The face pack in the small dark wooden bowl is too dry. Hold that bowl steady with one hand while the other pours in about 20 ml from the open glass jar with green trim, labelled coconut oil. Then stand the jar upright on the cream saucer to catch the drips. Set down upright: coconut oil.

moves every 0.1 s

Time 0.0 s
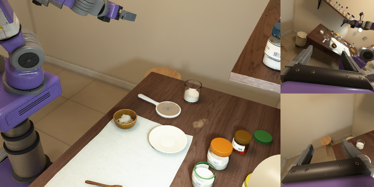C535 R484577495552539576578515439094e392523419 L394592569582530452463464414094e313533543

R500500500500500500492
R502502497500501500500 L503501497
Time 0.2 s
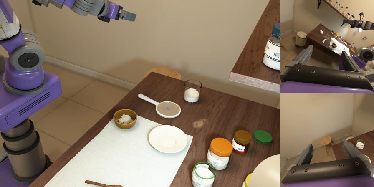C535 R484577495552539576578515439094e392523419 L394592569582530452463464414094e313533543

R504504492499502501500 L507504492501500500500
R509509483499504502500 L514508483502501501500
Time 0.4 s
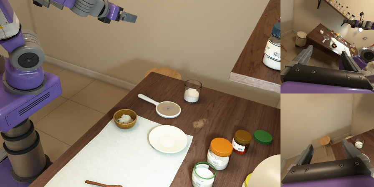C535 R485579492553540575577515437094e392523420 L396593567582531452463465414094e314533543

R515513473498507503500 L521512475503502502500
R518517466498510505500 L526516469504502502500
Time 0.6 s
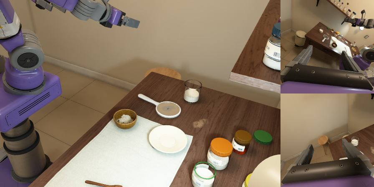C535 R488582486556542571572517433092e393523420 L401596561581533452462467414094e315532542

R520519463498512505500 L528518465504502502500
R521520462497512505500 L529518464504502502500
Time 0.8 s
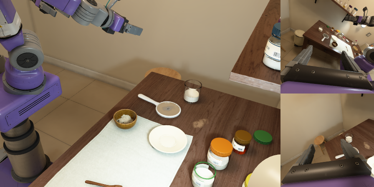C535 R493586477561545565565518426086e394522421 L407600553580536451461469413094e317532542

R521520461497512506500 L530518463505502503500
R520520461497513506500 L530518464505502503500
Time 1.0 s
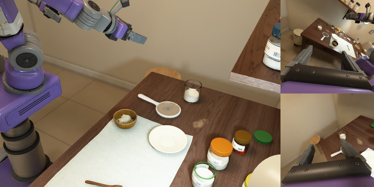C535 R497590469564550558557520420086e396521423 L414604544578539452460471413094e320531542

R520520460497513506500 L530518464505502502496
R520520460496513506500 L529518464505502502500
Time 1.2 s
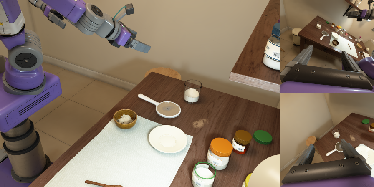C535 R501595460567554551548520415086e399521425 L420608536577542452459474412094e325532542

R521520460496514506500 L530519464505502503488
R520520461497514506500 L530518464505502503500
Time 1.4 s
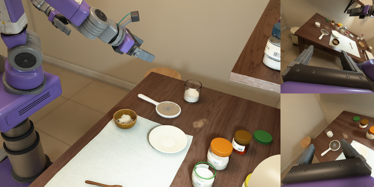C535 R506599451569558542538520410086e404520426 L427612528575546452458476412083e330533543

R520520461497514506500 L530518464505502503484
R519520460496514506500 L530518464505502503500
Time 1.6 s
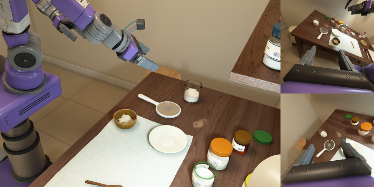C535 R510604442571563533527519406086e409520428 L434616520573549453457479412073e336534544

R519520460496514506500 L530518464506502502489
R519519461497514506500 L530518464506502502500
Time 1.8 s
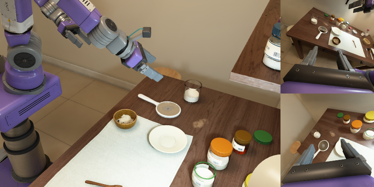C535 R514608434570567524517518403086e415521430 L440621512571552454456482412062e343537545

R519519460497514506500 L529518464505502503490
R519520460497514506500 L530518464505503503500
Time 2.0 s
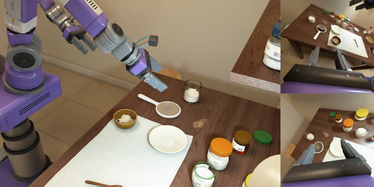C535 R518612425569570515506516401086e421522432 L446625504569556454455484412052e351539544

R519520460497514506500 L530518465505503502491
R518519460496513506500 L530517465505502502500
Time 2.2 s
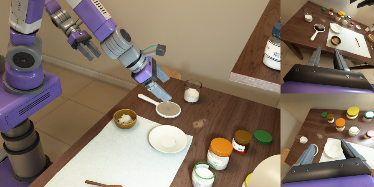C535 R522617416567574507495514401086e429524434 L453629496567559455453486413043e360543542

R518519460496513506500 L530517465505502502492
R518519461497513506500 L531517465505502502500
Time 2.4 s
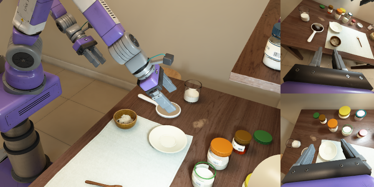C535 R526621407564577499484511402086e436528436 L459633488565562456451489413035e368545537

R518519461497513505500 L531518466505501502500
R518520462497513505500 L531519466505501502500
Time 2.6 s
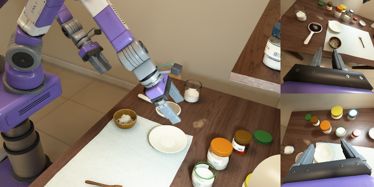C535 R530625399560579491475508404086e444532437 L466637480563565457451491413035e377547529

R518522463497512505500 L530521467505502502500
R518524465497512505500 L530524469504502502500
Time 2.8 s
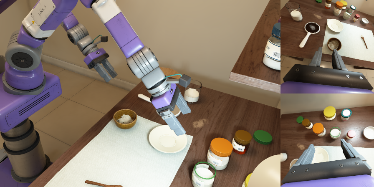C535 R534630391555582484466505406086e452538439 L472642473561567458449494414035e384551523

R519526468497512505500 L531526471504501502497
R519529472497509504500 L530529474503501501500
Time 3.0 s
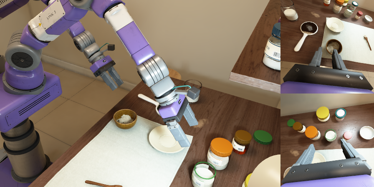C535 R538636384551583478458502409086e460547441 L479648466560569460448495415035e390559519

R519531476498506502500 L528531477
R516528482499503501500 L523528483
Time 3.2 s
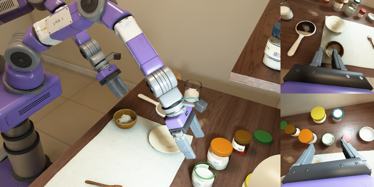C535 R542643379548584475454500411086e467556440 L484655461559570460448495415032e396568516

R512523490 L518522488
R507514495 L512515495
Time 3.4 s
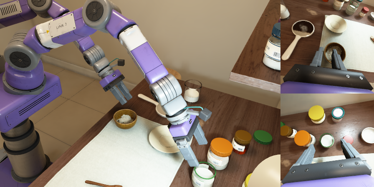C535 R544648377548584475454500411086e470562439 L487660459559570460448495415032e399575514

R504507498 L506508498
R502503500 L503503499
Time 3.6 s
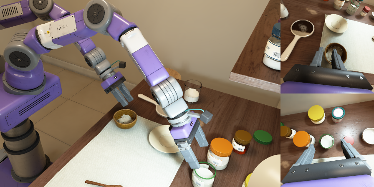C535 R545649377548584475454500411086e470563438 L488661459560570460448495415032e400578513

hold
hold
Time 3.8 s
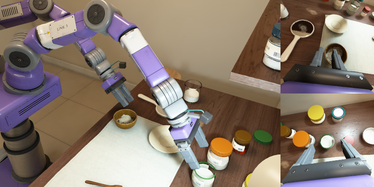C535 R545649377548584475454500411086e471564438 L489661459560569460448496415032e400578513

hold
R500500500
R502505500 L502502500
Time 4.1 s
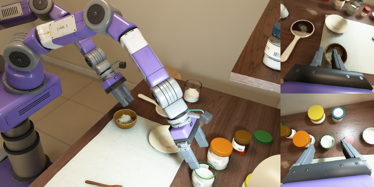C535 R545649377548584475454500411086e471564438 L489661459560569460448496415032e400578513

R503513499 L505505499
R506524499 L508510498
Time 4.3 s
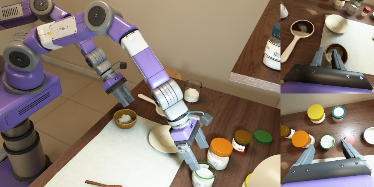C535 R546652376548584475454500411086e471566437 L490662458560569460448495415032e400580513

R509531499 L508514497
R511535498 L506515497
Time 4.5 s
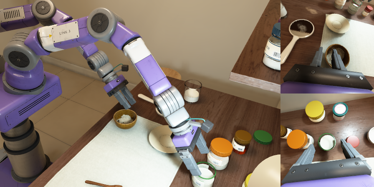C535 R548659376548584475454500411086e473571436 L491665458560569460448495415032e401585513

R512533496 L504514498
R512527496 L502512499
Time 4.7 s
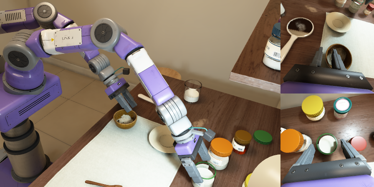C535 R550666375548584475454500411086e475579434 L492668457560569460448495415032e402588513

R510520496 L502510499
R508515496 L502508499
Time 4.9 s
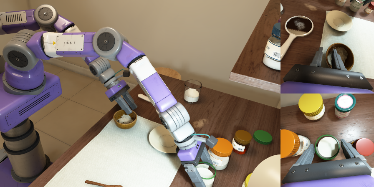C535 R553671375548584475454500411086e476585433 L493670457560569460448496415032e402590512

R506511497 L501507499
R504506498 L500505499
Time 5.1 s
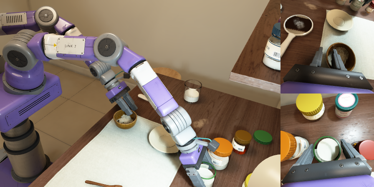C535 R554673374548584475454500411086e476588432 L493672457560569460448495415032e402592512

hold
hold
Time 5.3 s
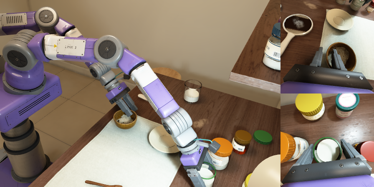C535 R554674374548584475454500411086e476589432 L493673457560569460448496415032e402592511

R499500500500500500460 L500499500500500500469
R500500500500500500460
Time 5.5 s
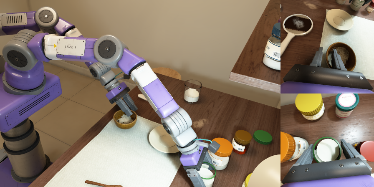C535 R554674374548584475454500411086e476589432 L493672457560569460448496415032e402592511

R500500500500500500460
hold
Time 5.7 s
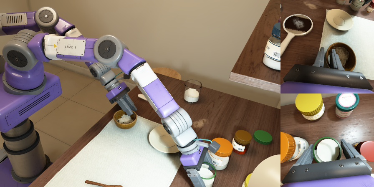C535 R554674374548584475454500411082e476589432 L493672457560569460448496415015e402592511

hold
R500500500500500500460
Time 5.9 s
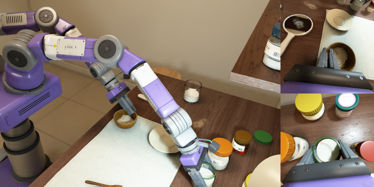C535 R554674374548584475454500411072e476589432 L493672457560569460448496415008e402592511

R500500501500500500490
R500500501500500500490
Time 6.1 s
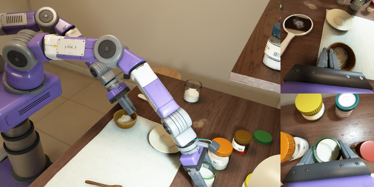C535 R554674374548584475454500411072e476589432 L493672457560569460448496415008e402592511

R500500501500500500490
hold
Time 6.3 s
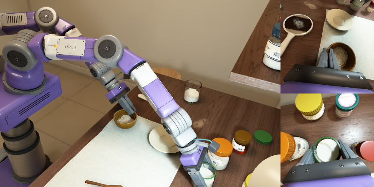C535 R554674374548584475454500411072e476589432 L493672457560569460448496415008e402592511

hold
hold
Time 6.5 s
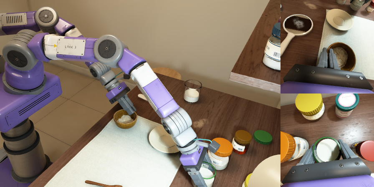C535 R554674374548584475454500411072e476589432 L493672457560569460448496415008e402592511

hold
hold
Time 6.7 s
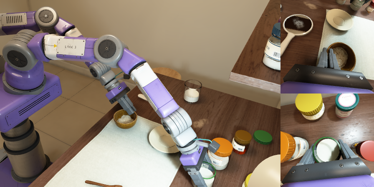C535 R554674374548584475454500411072e476589432 L493672457560569460448496415008e402592511

hold
hold
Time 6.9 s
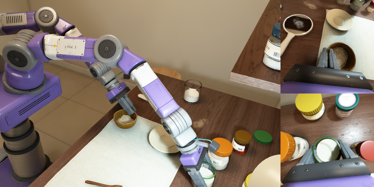C535 R554674374548584475454500411072e476589432 L493672457560569460448496415008e402592511

hold
hold
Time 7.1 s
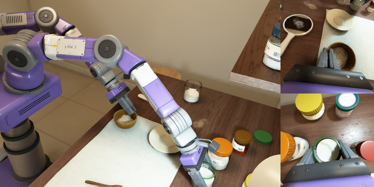C535 R554674374548584475454500411072e476589432 L493672457560569460448496415008e402592511

hold
hold
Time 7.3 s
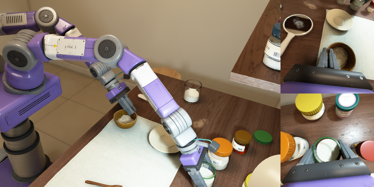C535 R554674374548584475454500411072e476589432 L493672457560569460448496415008e402592511

hold
hold
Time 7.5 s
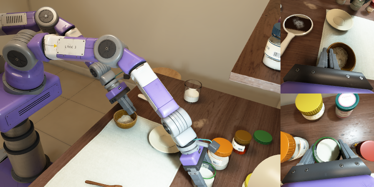C535 R554674374548584475454500411072e476589432 L493672457560569460448496415008e402592511

hold
R500493500
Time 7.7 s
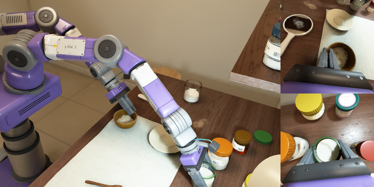C535 R554674374548584475454500411072e476589432 L493672457560569460448496415008e402592511

R499485501500499500500
R495473504500495500500
